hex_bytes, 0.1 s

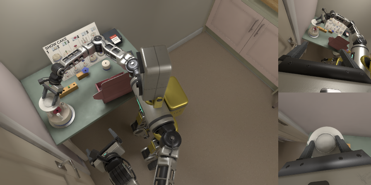R -518 1155 533, -40 71 -58, -82 0 57, 70. L -145 864 214, -46 57 68, 73 -19 66, 110. Base. Camera 1360, 1 89 45, 100 -2 0

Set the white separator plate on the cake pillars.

7F67A5824800800800627800800800800800800000800800800
